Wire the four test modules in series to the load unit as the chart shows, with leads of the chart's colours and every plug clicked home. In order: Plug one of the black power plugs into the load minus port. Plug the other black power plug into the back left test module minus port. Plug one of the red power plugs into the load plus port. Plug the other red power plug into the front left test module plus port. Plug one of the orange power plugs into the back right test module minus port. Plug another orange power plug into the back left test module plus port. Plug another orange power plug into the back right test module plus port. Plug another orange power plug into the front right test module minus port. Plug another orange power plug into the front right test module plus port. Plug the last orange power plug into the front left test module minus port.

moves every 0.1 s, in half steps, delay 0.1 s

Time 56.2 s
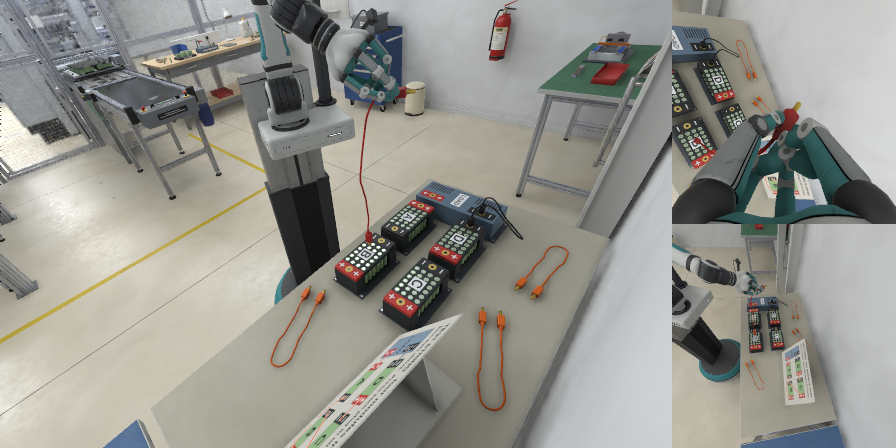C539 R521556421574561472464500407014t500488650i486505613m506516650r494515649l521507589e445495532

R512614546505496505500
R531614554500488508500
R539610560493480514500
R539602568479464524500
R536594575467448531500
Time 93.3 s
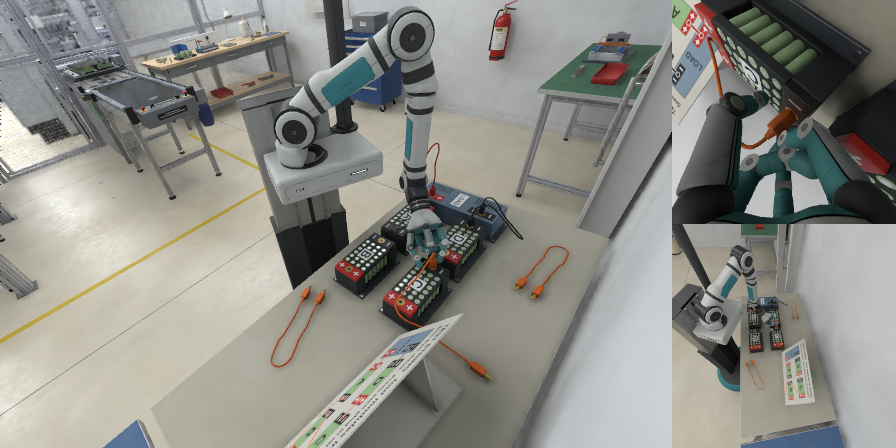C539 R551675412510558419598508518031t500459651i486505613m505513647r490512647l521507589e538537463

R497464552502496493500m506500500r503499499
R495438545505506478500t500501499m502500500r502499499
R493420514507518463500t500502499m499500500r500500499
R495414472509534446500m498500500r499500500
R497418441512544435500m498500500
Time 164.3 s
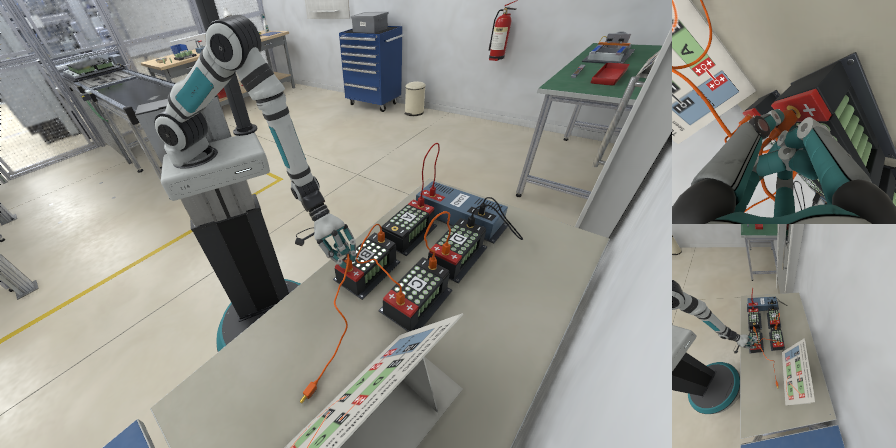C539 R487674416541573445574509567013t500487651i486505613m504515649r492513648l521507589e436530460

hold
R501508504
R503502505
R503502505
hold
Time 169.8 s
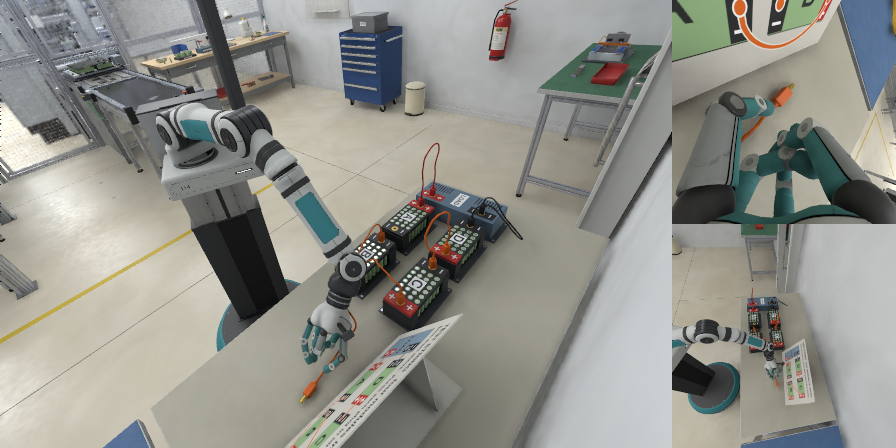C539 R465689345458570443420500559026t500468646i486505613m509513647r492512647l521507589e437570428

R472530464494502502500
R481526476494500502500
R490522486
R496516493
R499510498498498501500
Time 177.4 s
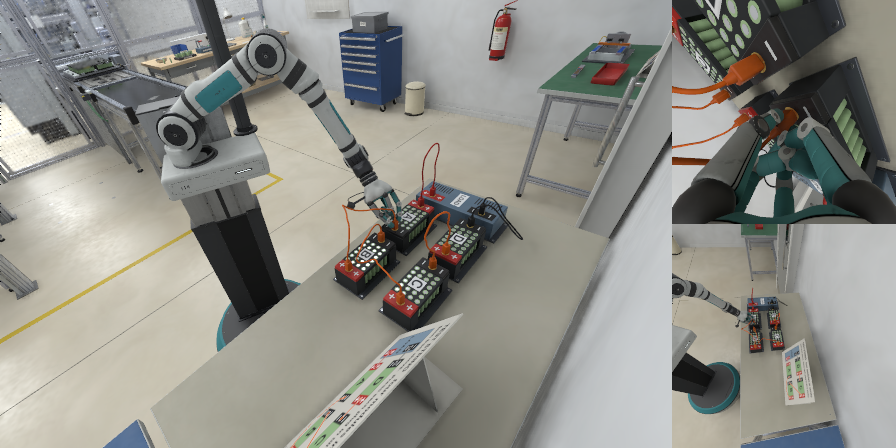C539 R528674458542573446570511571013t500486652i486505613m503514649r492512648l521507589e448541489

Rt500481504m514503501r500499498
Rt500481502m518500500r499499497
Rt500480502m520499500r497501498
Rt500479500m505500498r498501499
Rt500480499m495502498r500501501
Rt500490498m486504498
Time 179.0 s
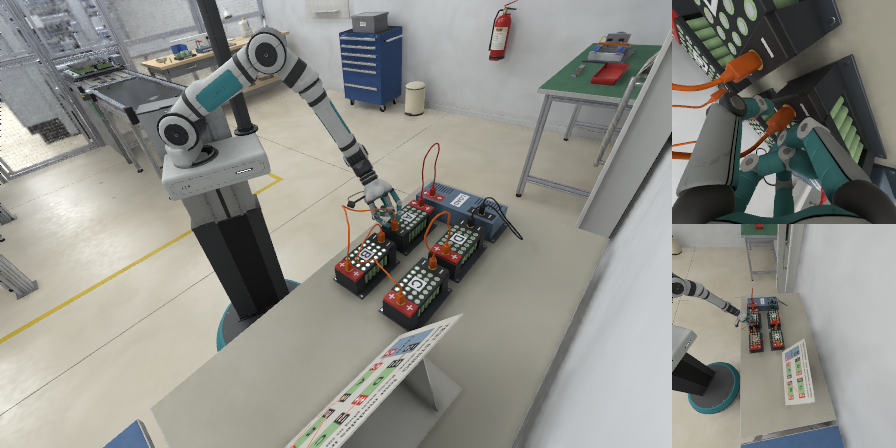C539 R528673460543574447569511571026t500467647i486505613m509513647r492511646l521507589e447539490

R452396560498502501500t500501499
R453386556
R457390549
R465406538500500500500
R474428527
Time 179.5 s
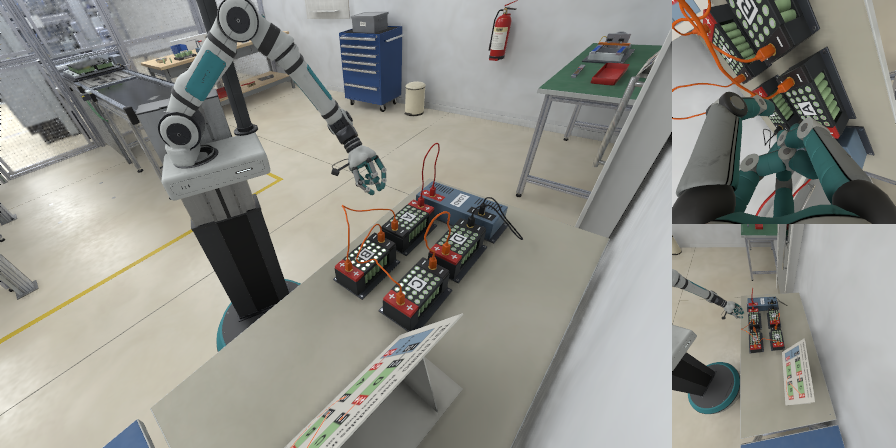C539 R517647475542573447570511571025t500468646i486505613m509513647r492511646l521507589e430519497

R485458514
hold
hold
R499500498502500499500
hold
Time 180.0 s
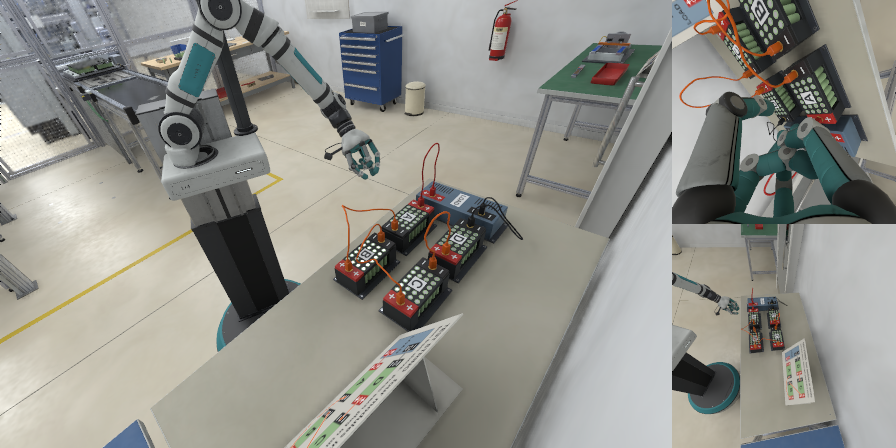C539 R513637479542573447570511571025t500468646i486505613m509513647r492511646l521507589e423513497

hold
hold
hold
R485482512t500505500i531490530m507508500r493510500l466489551
R470464527t500501500i539487531m509511500r491513500l452484557
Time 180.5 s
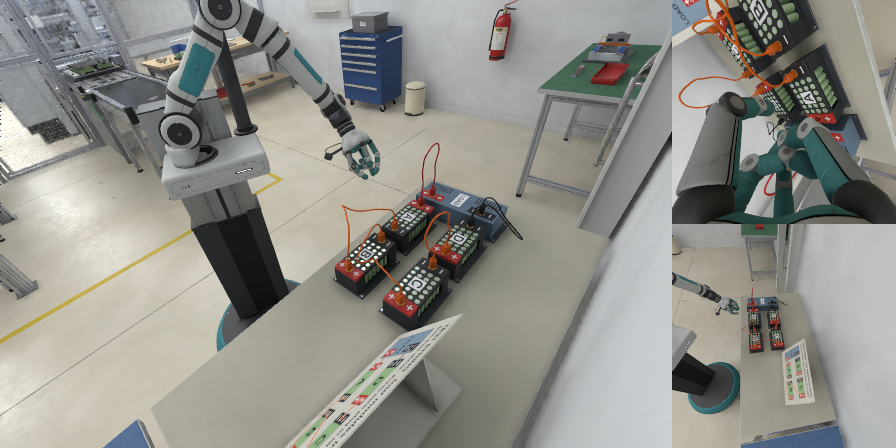C539 R513637480542574447570511571025t500469646i486505614m509513647r491511646l521507590e422513497

R462456535t500497500i540487524m510513500r490514500l451484547
R463458532t500492500i527493508m508511500r491512500l461486520
R465458532t500490500i519495503m507510500r492511500l477492506
R466458529t500489501i515496502m507510501r493510501l483494503
R464460530t500489501i512496501m507510501r493510501l487496501
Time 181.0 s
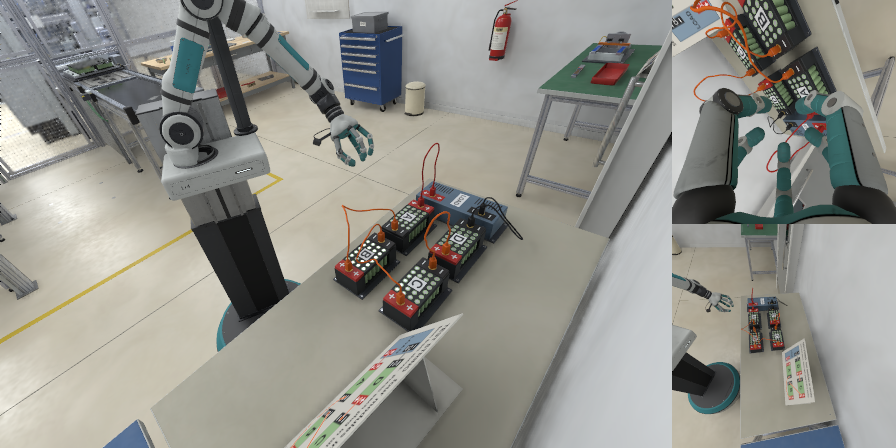C539 R504626489543573447569510571059t500462646i535489646m522530646r478530646l466489646e412506498

R466462529t500489500i511496500m507510500r493510500l488496500
R478476518t500489500i511496500m507510500r493510500l489496500
Rt500489500i511496500m507509500r493510500l489496500
Rt500489500i511496500m507509500r493509500l489496500
Rt500489500i511496500m507509500r493509500l489497500
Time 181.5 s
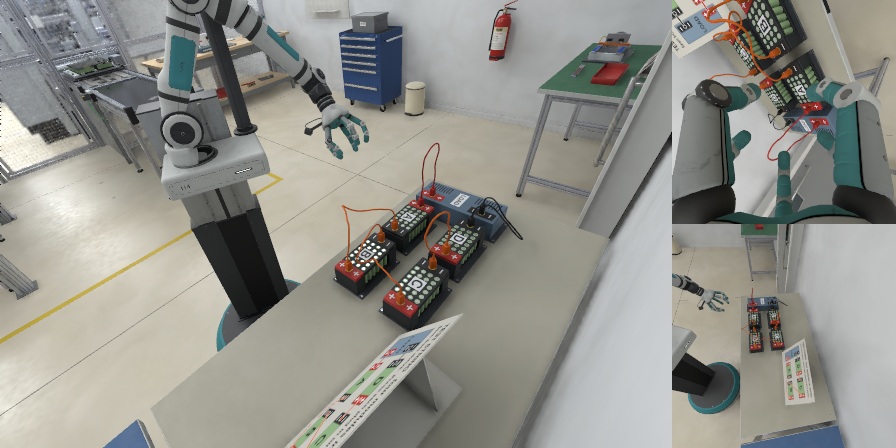C539 R499620494543574447569511571095t500444647i552483647m533545647r467545647l448483647e404502499

Rt500490500i511497500m506509500r494509500l489497500
hold
R497498497
R497498497
R497498497
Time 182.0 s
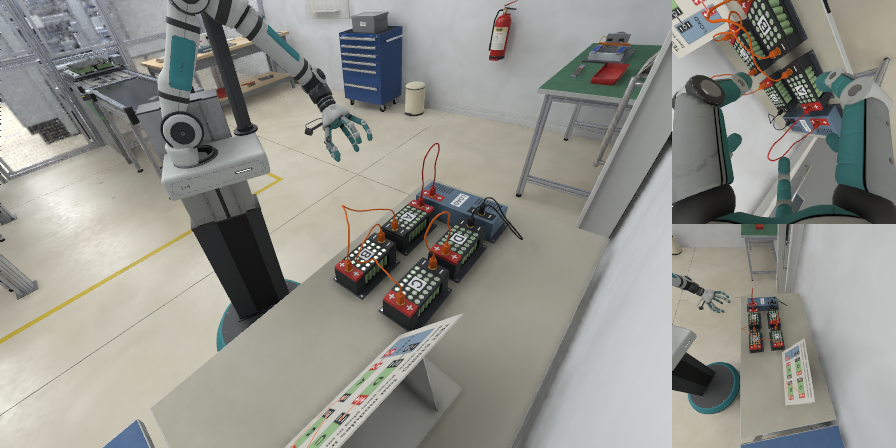C539 R499620493543574447570511571119t500432647i564479647m539554647r461555647l436479647e404503499

hold
hold
hold
hold
hold
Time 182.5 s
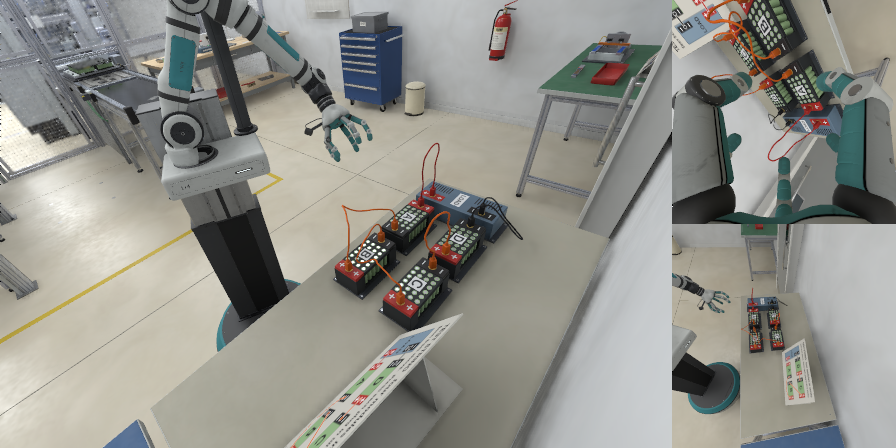C539 R499620493543574447570511571119t500432647i565479647m539555647r461555647l436479647e404502498

hold
hold
hold
hold
hold
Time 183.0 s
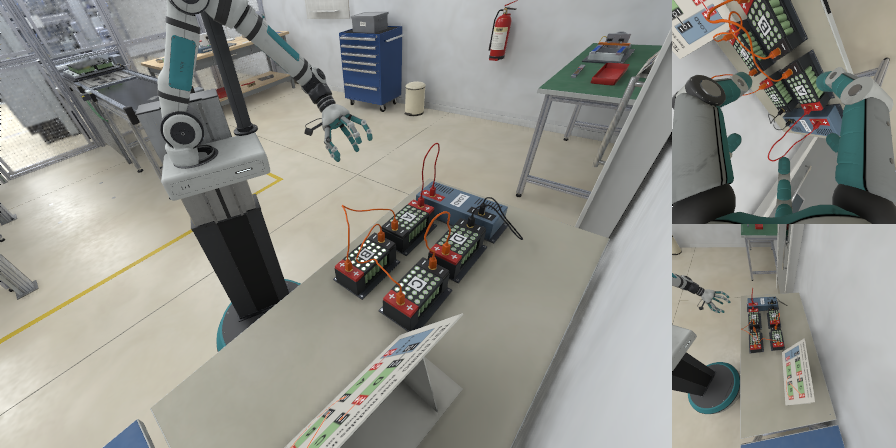C539 R499620493543574447570511571119t500432647i565479647m539555647r461555647l436479647e404502498

done
